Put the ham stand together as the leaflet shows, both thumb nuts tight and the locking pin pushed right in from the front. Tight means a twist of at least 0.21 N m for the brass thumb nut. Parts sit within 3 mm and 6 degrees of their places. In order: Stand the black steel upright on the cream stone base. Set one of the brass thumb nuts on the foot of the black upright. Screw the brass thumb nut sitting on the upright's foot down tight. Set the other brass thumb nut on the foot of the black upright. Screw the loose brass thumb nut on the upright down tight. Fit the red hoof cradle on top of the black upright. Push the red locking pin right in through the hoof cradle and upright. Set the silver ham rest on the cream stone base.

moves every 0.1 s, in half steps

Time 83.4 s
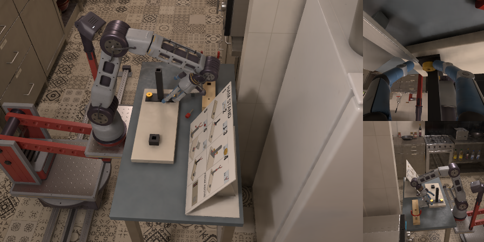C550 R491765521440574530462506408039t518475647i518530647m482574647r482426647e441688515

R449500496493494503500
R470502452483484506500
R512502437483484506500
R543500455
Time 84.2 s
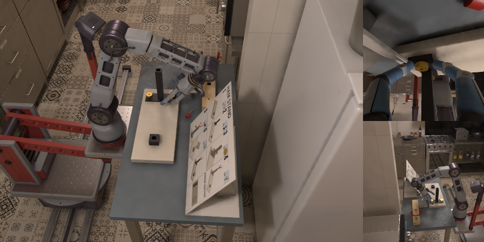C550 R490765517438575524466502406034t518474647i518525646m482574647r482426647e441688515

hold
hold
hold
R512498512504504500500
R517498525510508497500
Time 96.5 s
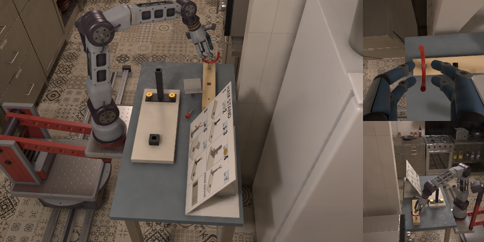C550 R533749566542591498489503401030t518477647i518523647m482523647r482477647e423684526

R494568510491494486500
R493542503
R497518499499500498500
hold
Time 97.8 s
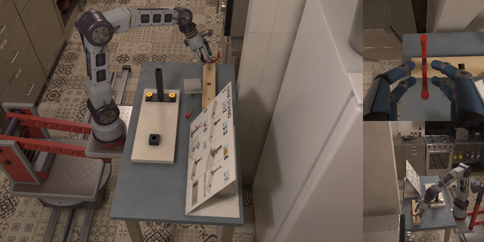C550 R533757567546589496491501400030t518477647i518523647m482523647r482477647e422684526

R497518499500498500500
R496530497
R496538497
R497536499
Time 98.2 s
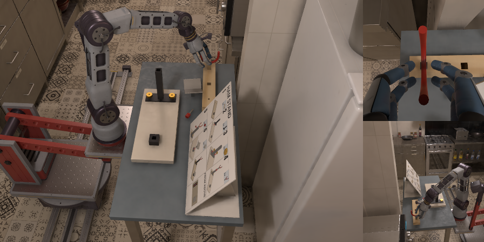C550 R532761566546589497491501400030t518477647i518523647m482523647r482477647e422684526

R498528501
hold
R500504500
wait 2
Rt500504500i500497500m500496500r500504500
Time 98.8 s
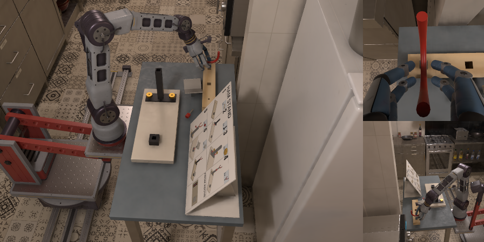C550 R532766566546589497491501400030t518477647i518523647m482523647r482477647e423684527

Rt500505500i500495500m500495500r500505500
Rt500505500m500495500r500505500
Rt500505500i500495500m500495500r500505500
Rt500505500i500495500m500495500r500505500
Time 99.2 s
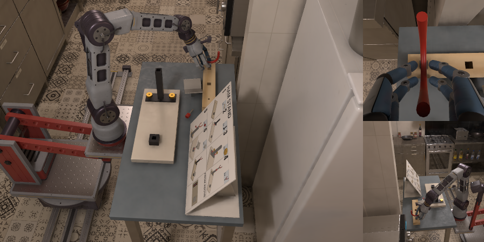C550 R532766566546589497491501400019t518482647i518518647m482518647r482482647e423684527

Rt500505500i500495500m500495500r500505500
Rt500505500i500495500m500495500r500505500
Rt500501500i500499500m500495500r500505500
Rm500495500r500505500
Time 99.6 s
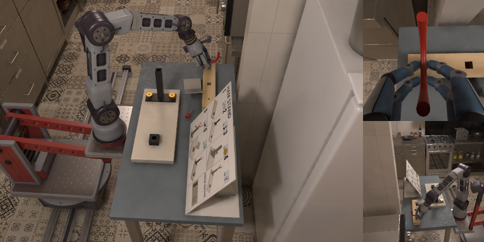C550 R532766566546589497491501400013t518486647i518515647m482513647r482487647e422684527

Ri500500499m500495500r500505500
Rm500495500r500505500
Rm500494500r500505500
Rt500507497i500490496m500492496r500508496
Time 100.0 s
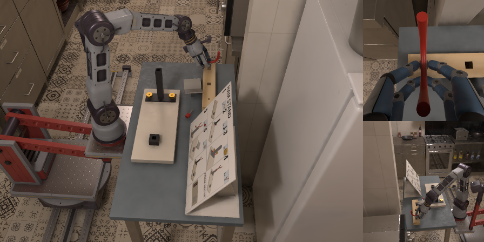C550 R532766566546589497491501400014t518486647i518516647m482507647r482493647e423684527

Rt500518492i500475489m500478487r500522487
Rt500527485i500462478m500467475r500534475
Rt500528484i500461476m500465474r500535474
R500496500t500528484
R500490500
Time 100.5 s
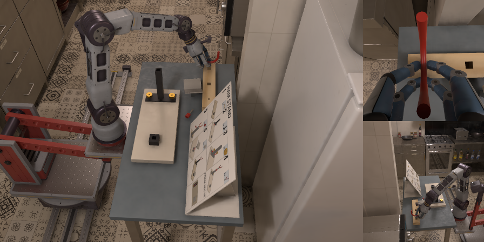C550 R532766566546589497491501400009t518488646i518513646m482504645r482495645e423684527

R500476500
R499462498
R497454499
R500458500
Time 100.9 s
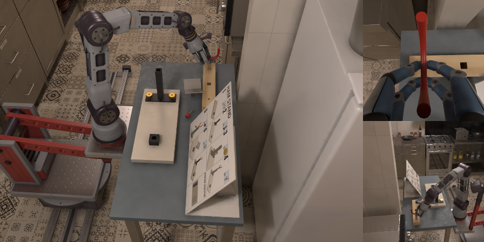C550 R532761566546589497491501400009t518488646i518514646m482504645r482495645e421684526

R500470500
R500484500
hold
hold
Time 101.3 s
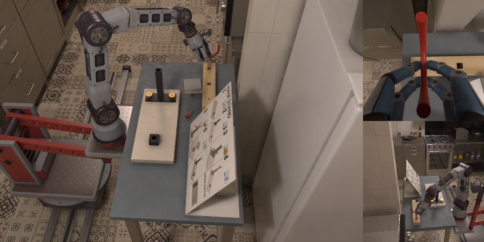C550 R532756566546589497491501400009t518488646i518514646m482504645r482495645e420683525

hold
R489490492
R474478479
R452456459
R435444443
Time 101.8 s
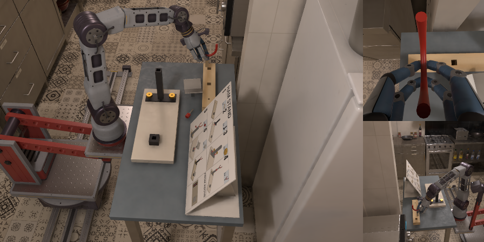C550 R527752562546589497491501400009t518488646i518514646m482504645r482495645e415683522

R422430433
R418430431
R417428429
R419428428
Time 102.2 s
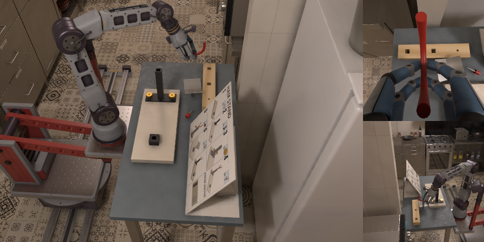C550 R511738549547588497492501400009t518488646i518514646m482504645r482495645e395684513

R417428429
R415428430
R415428430500500500500
R415428430499500498500
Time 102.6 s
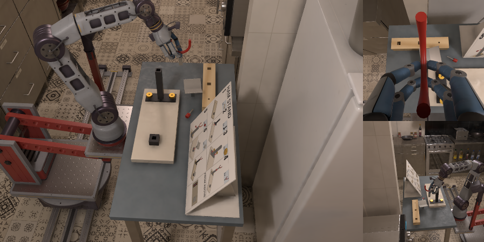C550 R495724535547588497492501400009t518488646i518514646m482504645r482495645e377688509

R414434431
R411444434
R420470445497502504500
R437492457
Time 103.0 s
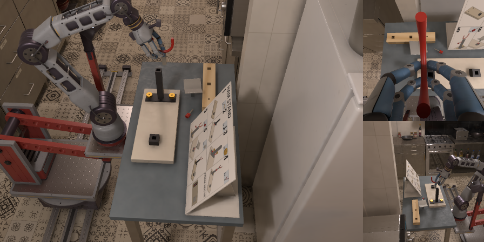C550 R477714522547588497492501400009t518488646i518514646m482504645r482495645e361694513

R464508475497502504500
R483510488
R496508497
hold
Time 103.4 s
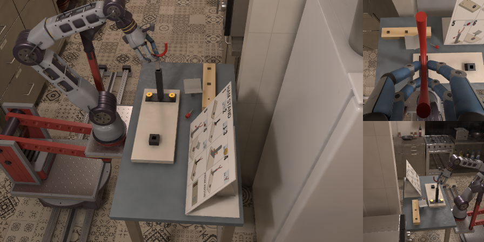C550 R473716519546589496491500400009t518488646i518514646m482504645r482495645e357696515

hold
hold
R501502502502500499500
R501506502
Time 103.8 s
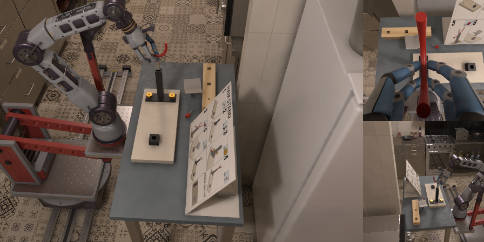C550 R473716519546589496491500400009t518488646i518514646m482504645r482495645e357696515

R501510502501502497500
R501510502501502497500
R500506500
hold
